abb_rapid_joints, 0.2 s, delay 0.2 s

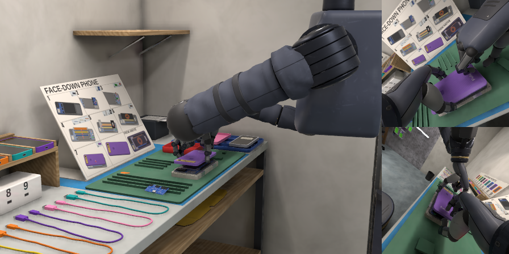R joints 6 40 4 99 96 -90 -72, 426 -271 899, 5 34 -94, 13 93 34, 10, tips 17 30 106, 17 67 108, 6 43 74, -10 40 66, -22 39 60. L joints 62 -6 -89 92 25 -93 86, 439 -171 904, 0 0 -100, -99 14 0, 70, tips 16 -4 125, 24 -89 125, 6 -89 125, -10 -43 56, -22 -42 50. Torso joints 731. Base. Camera 54 1215 1291, 27 -94 -20, -96 -27 0
T_ROB_R: MoveAbsJ [5.6,39.7,4.1,98.8,96.1,-89.5,-71.9], vmax, fine, tool0;
T_ROB_R: g_MoveTo 10.4;
T_ROB_R: Set_thumb [17.3,29.7,105.6];
T_ROB_R: Set_index [17.2,66.8,107.9];
T_ROB_R: Set_middle [6.1,43.4,74.0];
T_ROB_R: Set_ring [-9.8,40.1,66.1];
T_ROB_R: Set_little [-21.5,39.2,59.6];
T_ROB_L: MoveAbsJ [62.3,-6.3,-88.8,92.4,25.5,-93.3,86.1], vmax, fine, tool0;
T_ROB_L: g_MoveTo 70.0;
T_ROB_L: Set_thumb [15.8,-4.0,124.7];
T_ROB_L: Set_index [23.6,-89.0,125.4];
T_ROB_L: Set_middle [5.7,-89.0,125.0];
T_ROB_L: Set_ring [-10.0,-43.1,55.9];
T_ROB_L: Set_little [-21.9,-41.8,50.5];
Set_torso [730.9];
Set_base [0.0,0.0,0.0];

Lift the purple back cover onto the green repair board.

T_ROB_R: MoveAbsJ [6.0,40.1,4.3,99.4,96.5,-89.9,-70.9], vmax, fine, tool0;
T_ROB_R: g_MoveTo 16.5;
T_ROB_R: Set_thumb [17.3,23.6,106.5];
T_ROB_R: Set_index [17.2,70.8,107.9];
T_ROB_R: Set_middle [6.6,43.5,74.2];
T_ROB_R: Set_ring [-9.9,40.1,66.5];
T_ROB_R: Set_little [-20.9,39.1,60.0];
T_ROB_L: MoveAbsJ [62.8,-5.5,-88.2,92.0,25.9,-92.5,85.2], vmax, fine, tool0;
T_ROB_L: g_MoveTo 55.0;
T_ROB_L: Set_thumb [18.8,-47.0,116.7];
T_ROB_L: Set_index [21.6,-67.0,123.4];
T_ROB_L: Set_middle [5.7,-69.0,122.0];
T_ROB_L: Set_ring [-10.1,-43.3,55.9];
T_ROB_L: Set_little [-21.2,-41.0,51.1];
